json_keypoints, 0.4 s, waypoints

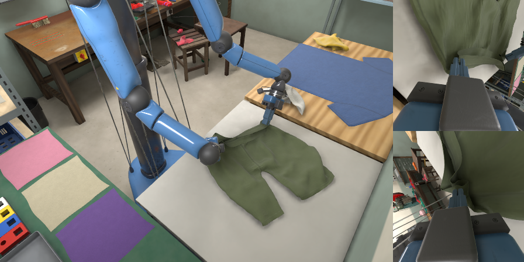R 377 -11 201, -33 67 -66, 49 -47 -73, 2. L 487 255 195, 8 -63 -77, -45 -71 54, 3. Base. Camera 769 -619 1047, -44 54 -72, 80 60 -3
{"right": {"points": [416.7, -91.7, 280.0, 371.5, -5.9, 208.6, 382.1, -16.1, 192.9]}, "left": {"points": [477.6, 330.9, 287.4, 482.0, 247.0, 200.9, 492.4, 263.5, 188.5]}, "base": [0.0, 0.0, 0.000]}

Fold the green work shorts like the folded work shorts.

{"right": {"points": [407.5, -82.8, 308.8, 362.1, 4.3, 233.6, 394.7, -30.6, 197.3]}, "left": {"points": [477.5, 330.9, 287.5, 482.8, 248.2, 200.1, 491.8, 262.5, 189.4]}, "base": [0.1, -0.1, 0.000]}
